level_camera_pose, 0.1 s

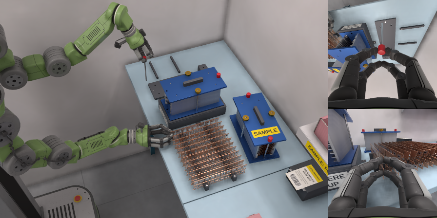R -7 1233 909, 100 1 2, 2 0 -100, 0, tips 18 -4 144, 18 7 146, -18 7 146, -18 -4 145. L -102 1028 1196, 41 91 7, -17 0 99, 12, tips 19 12 146, 18 -16 146, -18 -6 146, -18 4 146. Base. Camera 1278, -2 76 65, 100 3 0
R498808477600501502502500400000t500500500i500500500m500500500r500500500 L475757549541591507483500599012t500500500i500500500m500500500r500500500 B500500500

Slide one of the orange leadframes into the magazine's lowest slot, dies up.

R498808476599500512512500401000t500526481i500459467m500458467r500538470 L474757549541591507483500599000t500488495i500520491m500518491r500481489
